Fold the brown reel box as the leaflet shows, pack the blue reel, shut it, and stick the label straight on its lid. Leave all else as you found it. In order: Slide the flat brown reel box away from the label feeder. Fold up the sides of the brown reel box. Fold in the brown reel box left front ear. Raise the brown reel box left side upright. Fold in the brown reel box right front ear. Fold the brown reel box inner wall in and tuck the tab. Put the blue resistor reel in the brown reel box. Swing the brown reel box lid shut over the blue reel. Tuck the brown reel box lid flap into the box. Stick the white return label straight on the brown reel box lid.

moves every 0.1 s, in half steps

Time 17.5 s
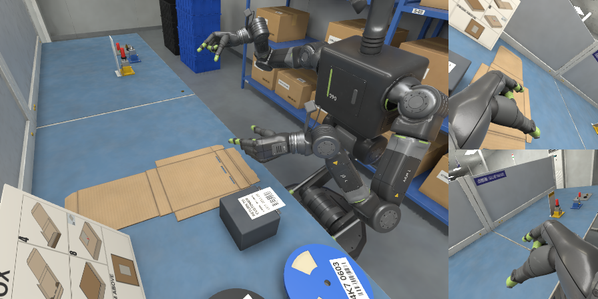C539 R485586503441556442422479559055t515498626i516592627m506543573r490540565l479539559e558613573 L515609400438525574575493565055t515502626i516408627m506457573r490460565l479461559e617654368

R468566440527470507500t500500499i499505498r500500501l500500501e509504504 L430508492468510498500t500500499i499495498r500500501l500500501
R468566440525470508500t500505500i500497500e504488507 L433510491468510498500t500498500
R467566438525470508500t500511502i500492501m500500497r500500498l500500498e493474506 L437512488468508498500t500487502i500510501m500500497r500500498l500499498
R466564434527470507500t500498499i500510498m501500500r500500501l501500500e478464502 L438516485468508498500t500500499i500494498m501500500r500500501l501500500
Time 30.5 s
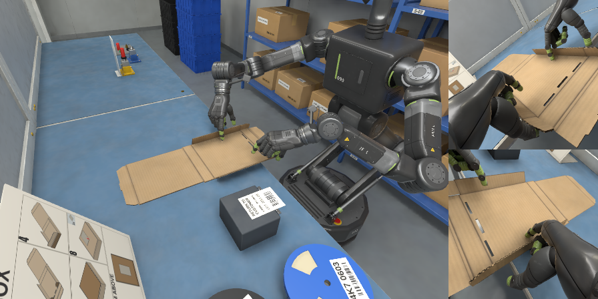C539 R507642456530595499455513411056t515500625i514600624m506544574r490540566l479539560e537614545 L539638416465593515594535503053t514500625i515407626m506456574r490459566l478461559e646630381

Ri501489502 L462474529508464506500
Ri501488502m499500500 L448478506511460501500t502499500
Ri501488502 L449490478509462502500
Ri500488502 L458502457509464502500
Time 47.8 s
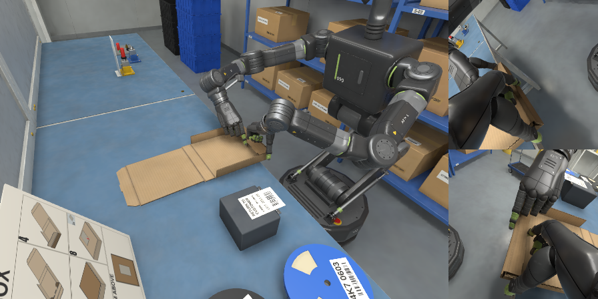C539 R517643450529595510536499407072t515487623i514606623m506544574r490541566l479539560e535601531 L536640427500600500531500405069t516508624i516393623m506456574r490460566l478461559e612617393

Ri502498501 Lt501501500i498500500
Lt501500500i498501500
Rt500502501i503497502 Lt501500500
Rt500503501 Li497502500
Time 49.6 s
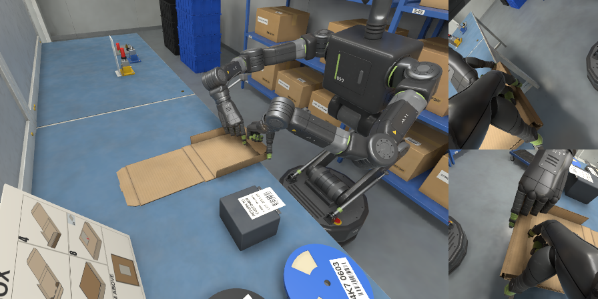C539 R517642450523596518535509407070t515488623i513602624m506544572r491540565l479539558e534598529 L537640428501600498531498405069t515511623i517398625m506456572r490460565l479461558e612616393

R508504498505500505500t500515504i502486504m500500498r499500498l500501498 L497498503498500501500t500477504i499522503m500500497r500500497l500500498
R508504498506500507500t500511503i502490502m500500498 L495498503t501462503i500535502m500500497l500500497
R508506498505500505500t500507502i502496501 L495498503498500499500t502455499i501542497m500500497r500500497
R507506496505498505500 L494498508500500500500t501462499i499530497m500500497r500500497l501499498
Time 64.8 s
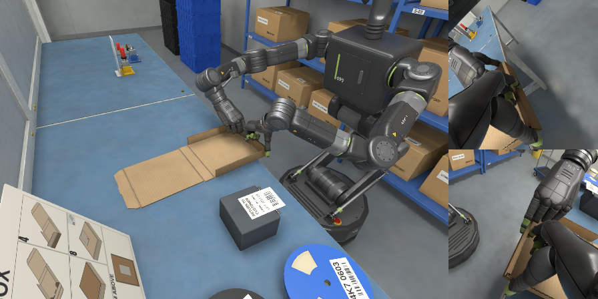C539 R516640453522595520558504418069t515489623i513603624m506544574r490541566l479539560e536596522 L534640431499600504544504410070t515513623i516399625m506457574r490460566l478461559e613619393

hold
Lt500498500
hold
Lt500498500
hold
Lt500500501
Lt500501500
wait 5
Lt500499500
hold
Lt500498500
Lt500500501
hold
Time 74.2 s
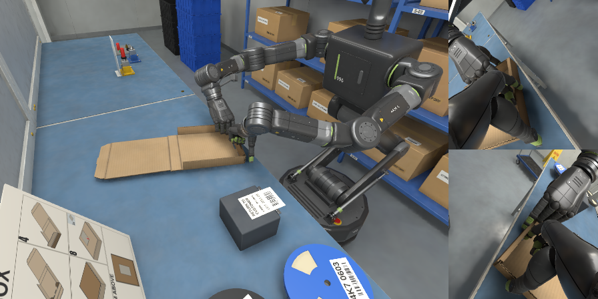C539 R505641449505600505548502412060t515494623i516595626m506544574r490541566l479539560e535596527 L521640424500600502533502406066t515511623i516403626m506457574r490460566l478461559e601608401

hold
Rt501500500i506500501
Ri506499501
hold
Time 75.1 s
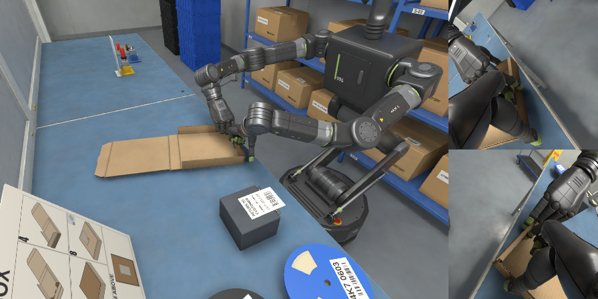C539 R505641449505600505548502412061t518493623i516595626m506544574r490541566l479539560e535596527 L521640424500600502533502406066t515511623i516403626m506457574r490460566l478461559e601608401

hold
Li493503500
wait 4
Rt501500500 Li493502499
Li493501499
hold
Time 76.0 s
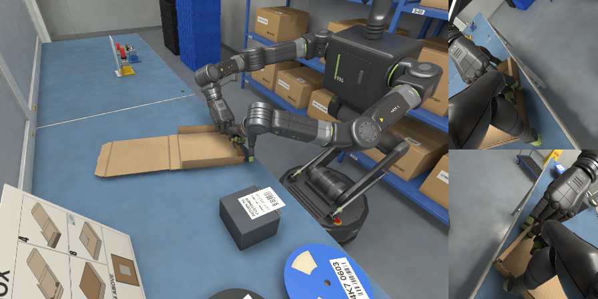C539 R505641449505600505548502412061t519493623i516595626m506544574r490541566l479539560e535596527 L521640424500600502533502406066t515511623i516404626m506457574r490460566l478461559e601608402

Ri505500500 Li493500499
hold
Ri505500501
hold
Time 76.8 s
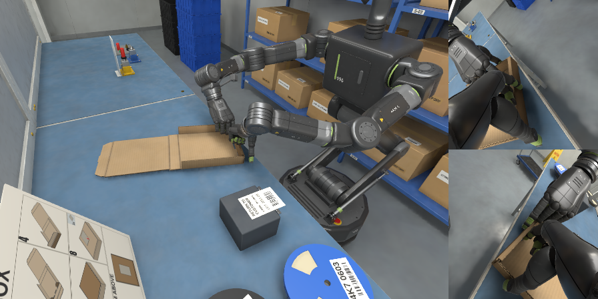C539 R505641449505600505548502413061t520493623i515594627m506544574r490541566l479539560e535596527 L521640424500600502533502406067t515511623i516403625m506457574r490460566l478461559e601608401

Li493501499
Ri506503499 Li493502500
Ri506504499
Li493503500
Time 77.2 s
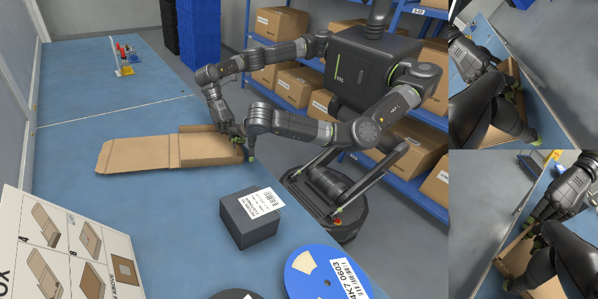C539 R505641449505600505548502413062t520493623i516596626m506544574r490541566l479539560e535596527 L521640424500600502533502406066t515511623i515405626m506457574r490460566l478461559e601608401

Rt498498501
R508500498500496500500t498497500 L498498499498496501500i493500499
R503500497500500500500t497499499 L501498502500498500500
R501498496500502500500t497501499i505501500 L501498504500502500500i493499498
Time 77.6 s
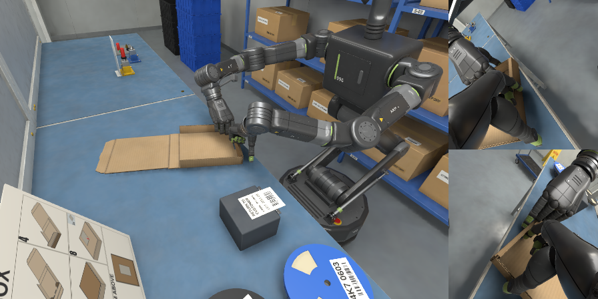C539 R505641449505600505547502412064t518491623i518596626m506544574r490541566l479539560e535596527 L521640425500600503532503405065t515511623i513407627m506457574r490460566l478461559e600608402

R499496496500502500500t497503500i504501500 L503500505500502500500i495497498
R495496497t498503501 L507500504i496495498
R493498498t498503501i502501500 L511498503i498495499
L508496500498498501500i499496499
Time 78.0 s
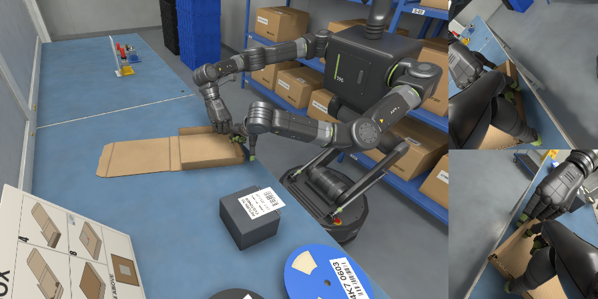C539 R503640448505600505546502411062t516492623i520596626m506544574r490541566l479539560e535596525 L522640426500600503531502405067t515511623i511403625m506457574r490460566l478461559e601609401

R502500499t498501500i501499501 Li500498499
Ri500499501 Li501499500
Ri500498501 Li502500500
Ri499499500 Li502501501
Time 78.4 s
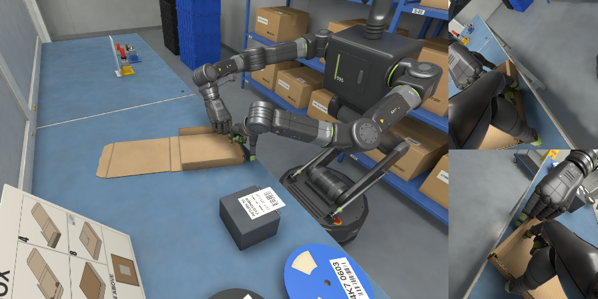C539 R503640448505600504546501411062t515493623i519595627m506544574r490541566l479539560e535595525 L522640425500600502531502405067t515511623i512402625m506457574r490460566l478461559e601609401

Li503496500
Ri499501500 Li502493499
Ri498501499
Rt500500499i498501499
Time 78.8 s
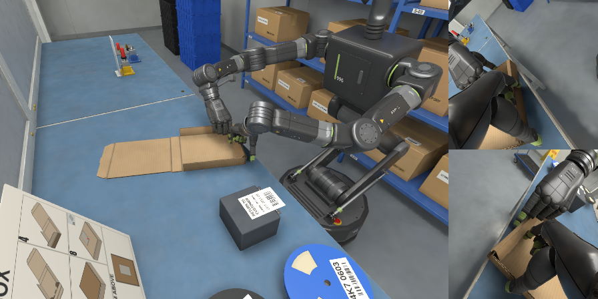C539 R503641448505600505546502411062t515493623i516595626m506544574r490541566l479539560e535596525 L522640425500600502531502405070t515511623i515397624m506457574r490460566l478461559e601609401

Ri498502499 L504496501i500498499
hold
Rt500498501
Rt500497501
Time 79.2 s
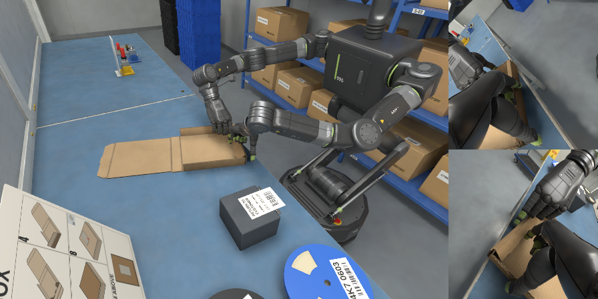C539 R503641448505600505547502412064t515491623i514597626m506544574r490541566l479539560e535596524 L522640425500600502531502405069t515511623i515399625m506457574r490460566l478461559e601609401

Rt500497501i501500500 Li500495498
hold
Li500494498
R502498501 Li500494498
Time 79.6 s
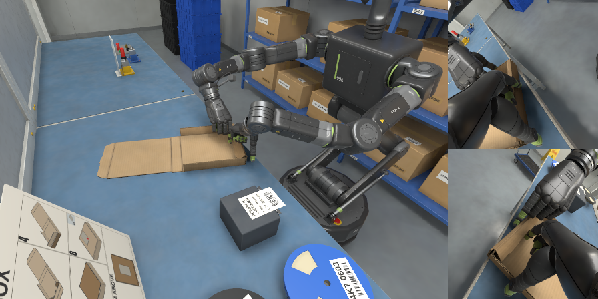C539 R503641448505600505547502412067t515488623i514596626m506544574r490541566l479539560e535595524 L522640425500600502531502405069t515511623i515397625m506457574r490460566l478461559e601609401

Ri502500500 Li500494498
hold
hold
Ri501499501 Li499500500
hold
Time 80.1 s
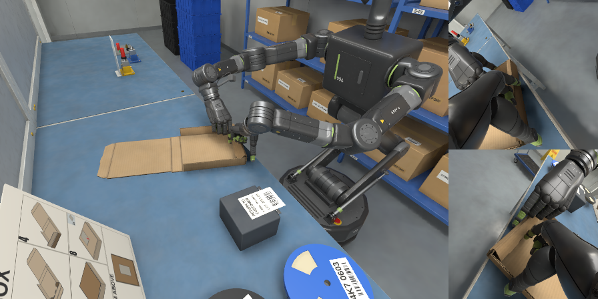C539 R503641448505600505546502411067t515488623i515596626m506544574r490541566l479539560e535595524 L522640425500600502531502405072t515511623i516393623m506457574r490460566l478461559e601609401

Ri502498501 Li499501500
hold
Ri502499500 Li499501500
Ri501500500
Ri501501500
Li499501501
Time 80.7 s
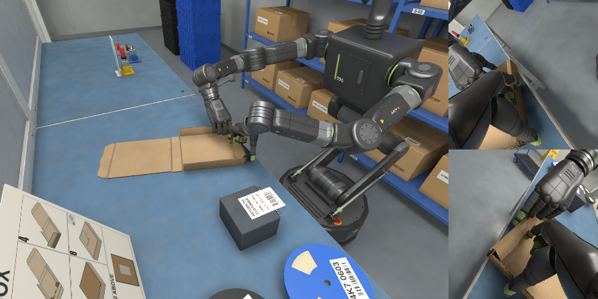C539 R503641448505600505546502411066t515488623i516596626m506544574r490541566l479539560e535595524 L522640425500600502531502405071t515511623i516394623m506457574r490460566l478461559e601609401

Rt500501500
Li498502501
Ri501501500
Rt500499500
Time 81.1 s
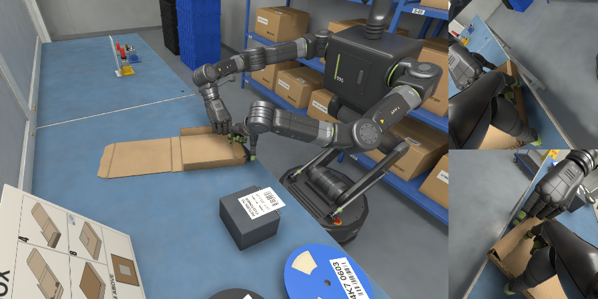C539 R503641448505600505546502411065t515489623i515596626m506544574r490541566l479539560e535595524 L522640425500600502531502405070t515511623i515395624m506457574r490460566l478461559e601609401

Ri501502499
Li499501500
hold
Ri501502500
Ri501501500 Li499500500
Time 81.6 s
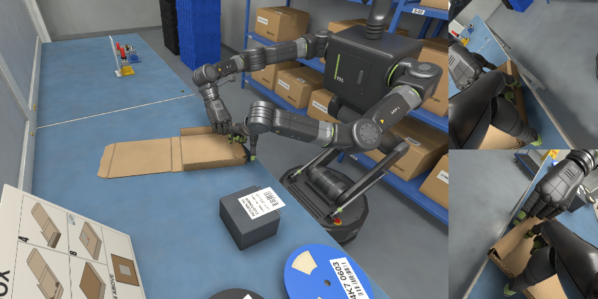C539 R503641448505600505546502411067t515488623i515597626m506544574r490541566l479539560e535595524 L522640425500600502531502405070t515511623i515396624m506457574r490460566l478461559e601609401

Ri501500500
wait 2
Ri501500500 Li499500499
Ri501499501
Ri501498501 Li499501500
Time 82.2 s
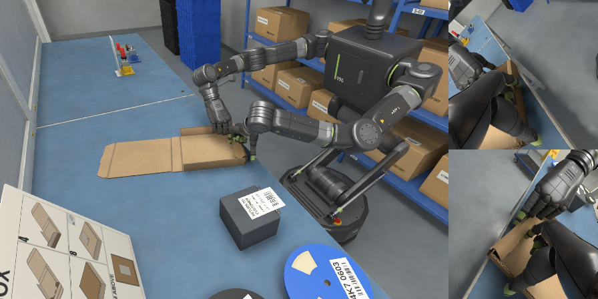C539 R503641448505600505546502411067t515488623i515597626m506544574r490541566l479539560e535595524 L522640425500600502531502405070t515512623i515396624m506457574r490460566l478461559e601609401

Li499502500
Li499504501
Li499505501
Li499505502
Li499506502
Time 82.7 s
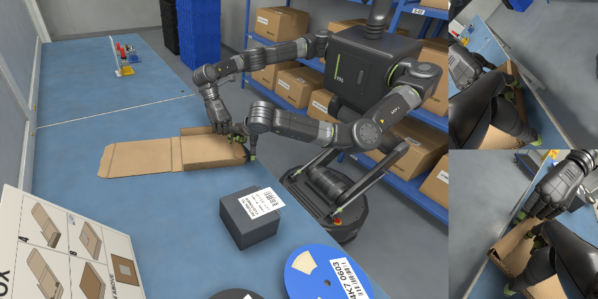C539 R503641448505600505546502411066t515488623i515596626m506544574r490541566l479539560e535595524 L522640425500600502531502405068t515512623i515400625m506457574r490460566l478461559e601609401

Ri501500500 Li499506502
hold
Li500503500
Li500501500
Li500499499
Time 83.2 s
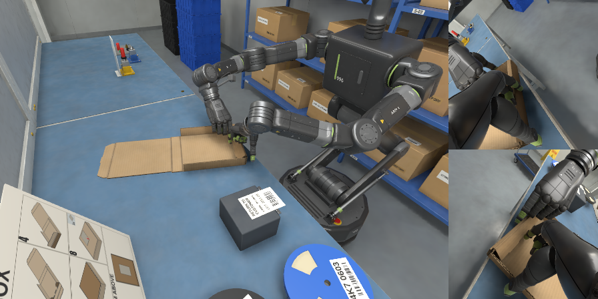C539 R503641448505600505546502411066t515488623i515596626m506544574r490541566l479539560e535595524 L522640425500600502531502405065t515512623i515406627m506457574r490460566l478461559e601609401

Ri501500500
Li500498499
Li500498500
hold
Li499500500
hold
R507498502 L505498503 B501500500
R512498505 L510498506 B504500500
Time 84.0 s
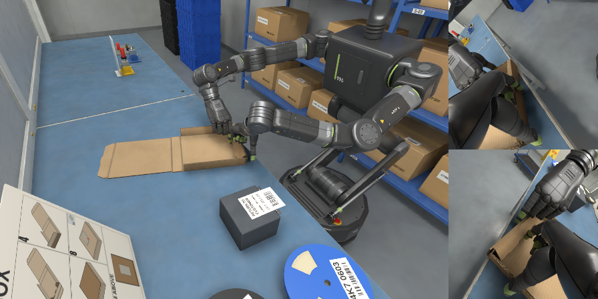C539 R503641448505600505546502411066t515488623i516596626m506544574r490541566l479539560e535596525 L523640426500600502531502405066t515512623i515405626m506457574r490460566l478461559e601609401

R517498508i501500500 L514498507 B508500500
R519500509 L519498508i500499500 B510500500
R521500511 L521498511i500499500 B512500500
R526498514i501500500 L526498514i499500500 B514500500
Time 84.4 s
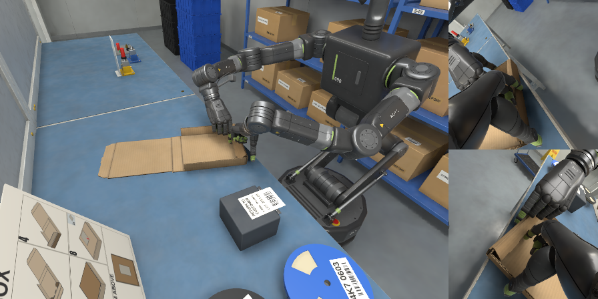C539 R503641448505600505546502411066t515488623i516595626m506544574r490541566l479539560e531597528 L523640425500600502531502405066t515512623i516404626m506457574r490460566l478461559e601612397

R531496515 L529498515i499501500 B516500500
R529498515 L528498513 B515500500
R529498515t499501500 L528498513i499500500 B515500500
R528498513i500499500 L526498512 B514500499
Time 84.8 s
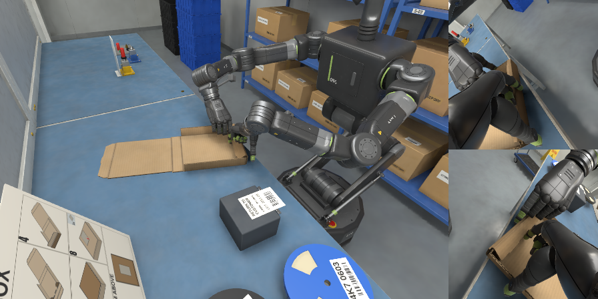C539 R503641448505600505546502411066t516488623i516595626m506544574r490541566l479539560e524599532 L522640425500600502531502405066t515512623i516405626m506457574r490460566l478461559e599616392

R526498512 L524498512 B513500499
R520498511i501499501 L519498509e510502491 B510500500
R515498509i501499501 L514498507 B507500500
R512498505 L509498504 B504500500
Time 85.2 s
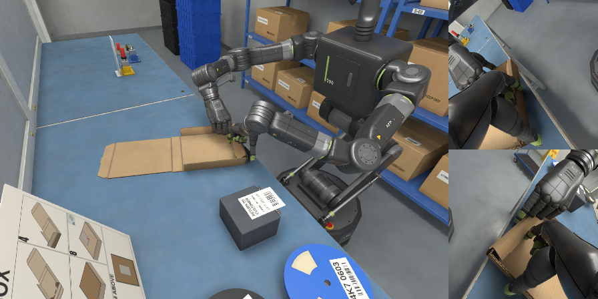C539 R502641448505600505546502411065t515489623i515595627m506544574r490541566l479539560e520599534 L522640425500600502531502405066t515511623i516405626m506457574r490460566l478461559e598617388

Li498499500
Ri501500500 L502498501
Ri501501500
Li499499499
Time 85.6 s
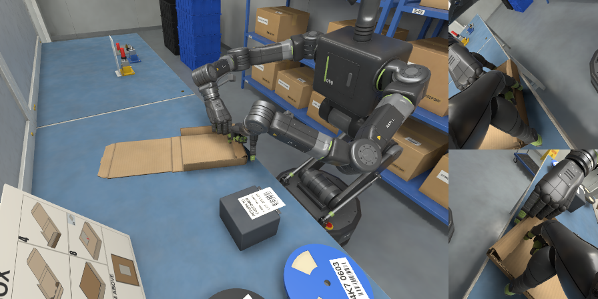C539 R503641448505600505546502411065t515489623i515594627m506544574r490541566l479539560e520600535 L522640426500600502531502405066t515511623i515404627m506457574r490460566l478461559e598617387

Ri502502499 Li499498499
Ri502502499 Li499497499
Ri502503499 Li499496499
hold
hold
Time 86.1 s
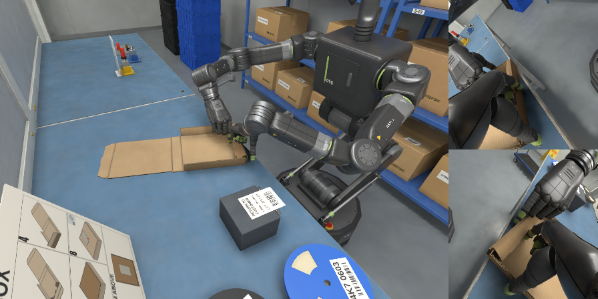C539 R502641448505600505546502411065t515489623i516595626m506544574r490541566l479539560e520600535 L522640426500600502531502405067t515511623i515403626m506457574r490460566l478461559e598617387

R502498501500500500500i501502500
L501496502496500499500t500498501i499500500
Ri501501500 L500490506483502498500
R502498499501500498500t500502501i501498501 L496484509470506497500t500496501i499503501
R501498502501502498500i501497501 L495480512465508499500
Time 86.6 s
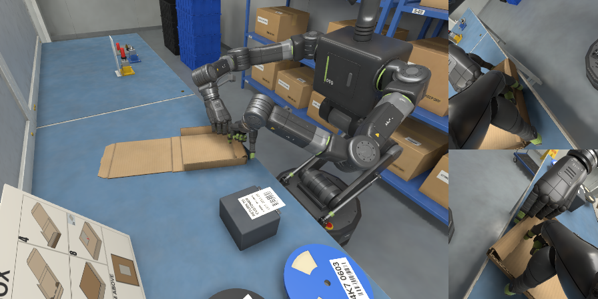C539 R502641448506600505546502411065t515489623i516595626m506544574r490541566l479539560e520600534 L522639426501600491528491405064t515509624i515404626m506457574r490460566l478461559e595614388

R501498502501502498500i501497501 L494482510467510500500
R501498502501502498500t501503501 L494484508471516501500i498499499
R502498499503502497500t501505501i500502500 L491488506478524504500i498497499
R500500500t501506501i500504500 L490492503485528506500i498496499
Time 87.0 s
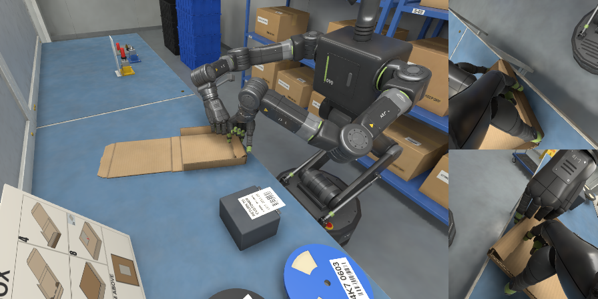C539 R502641449508599506544502410063t515491624i516593627m506544574r490541566l479539560e520599534 L520636427498596471517472406061t515507624i515406627m506457574r490460566l478461559e590608392

R502500501502500499500i500505499 L492494500491526506500i498495499
Rt500504501i500505499 L496496501497516505500i498495498
R504498499500500500500t500505501i500503499 L501496502499506502500
Rt500509502i501498501m500500498r500500498l500500499 Li498496498
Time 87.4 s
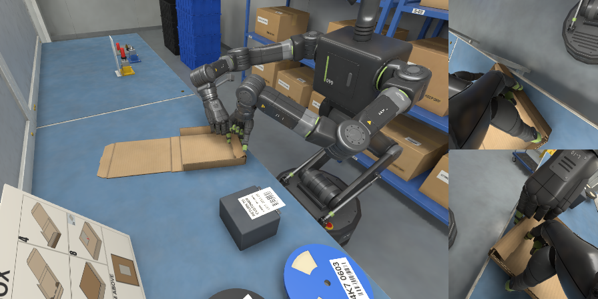C539 R502641449509599507544503410060t515495625i514596626m506544574r490541566l479539560e520599534 L519636427492594467506468406062t515507624i515404627m506457574r490460566l478461559e588606393

Rt500513502i501492502m500500497r500500497l500500497 Li498493498
Rt500509501i501495501m500500497l501500497
Rt500505500i500499500m500500497r500500497 Li499492497
Rt500502500m500500497r500500497l501501498 L500498500
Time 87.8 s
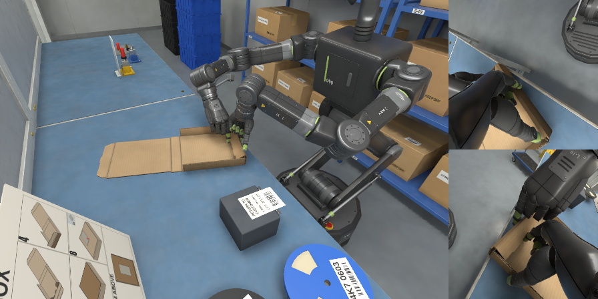C539 R502641449509599507543503410050t515502626i515591627m506544571r490541563l479539557e520599534 L519635427491594467506468406064t515507624i514399625m506457574r490460566l478461559e588606393

Rm500500497l500500498 L500498500502500501500t500502500i499494498
Rt500500499i501503500m500500497r500500497l500500498 L499502496509500502500
R501498502500500500500t500499500l500500499 L498506492515500502500i499493498
R493496506498502499500t500496500i501505499m500500501r500500501l500500501 L498508492517498502500
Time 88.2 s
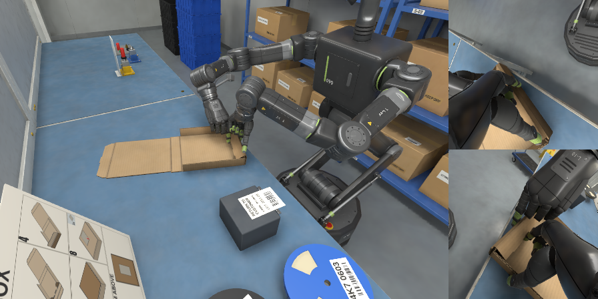C539 R502641449509599507543503410052t515501625i514593627m506544567r490540560l479540554e520599534 L518636426491596472506473404068t515509624i515395624m506457574r490460566l478461559e589607392

R488492509493504496500t500492499i501508498m500500505r500501503l500500504 L501506496515498500500
R492490508488500493500t500491499i501509498m500500506r500500504 L501504498
R502488506487494489500i500507498m500500505r500500502l500500504 Li499499499
Ri500505498m500500503r500500502l500500502
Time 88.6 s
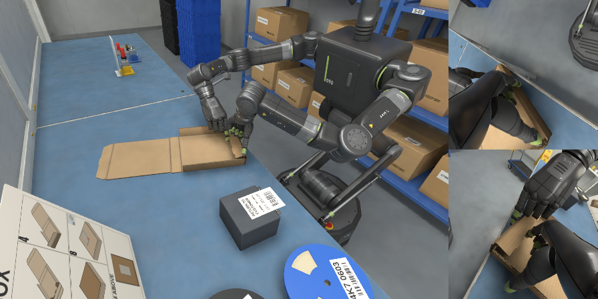C539 R500640450514599500543494410066t515491624i514601625m506544573r490541563l479539558e520601536 L518637426491597478507479403070t514511623i516395624m506457574r490460566l478461559e590609392

Ri501504499r500500502 L501502498t501498501i498499500
Ri502504499
Rr500500502 Lt500496501i497499499
R504496501498498501500i503504499 Lt500489503i499511503m500500499
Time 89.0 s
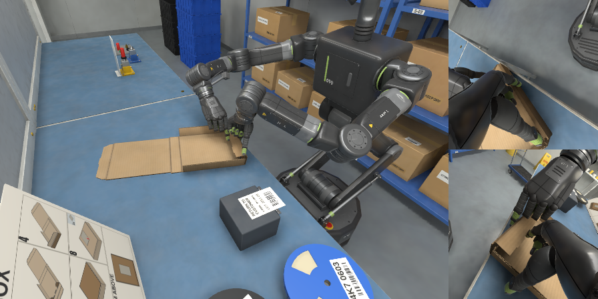C539 R500639450515599499544493411067t515491624i513602625m506544574r490541565l478539559e520601535 L518637426491597478506479403070t515511623i516395624m506457574r490460566l478461559e590609392

Lt500482504i499519504m500500497r500500497l501500497
Ri503504499 Lt500486503i500515503
R506498498 Lt500488503i499509502m500500497r500500497
R501498498502506501500i504504499 Lt501492502i499501500m500500497r500500497l501499498
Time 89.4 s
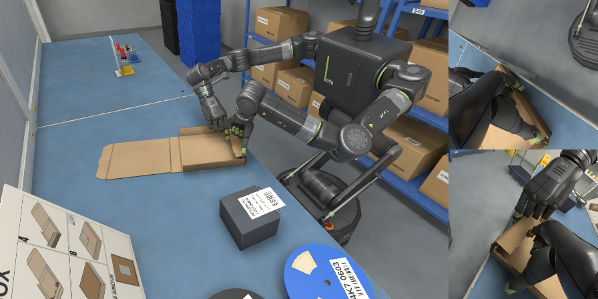C539 R500639450515599498544492411068t515491624i514603624m506544574r490541566l478540559e520601536 L518637426491597478506478403061t514507624i517406627m506457571r490460563l479461556e590608392

R495498497503518503500t500501500i504502499 Lt501495501i498499500m500500497l500499498
R491498498505526505500t500506501i501496501 Lt501497501i498498499m500500497r500499497l500500498
R492498502510530506500i499495501 Lt501498501i498495499m500499498r500499499l500500499
R499500502512530505500t500505500i498492500 Lt501498501i499495499
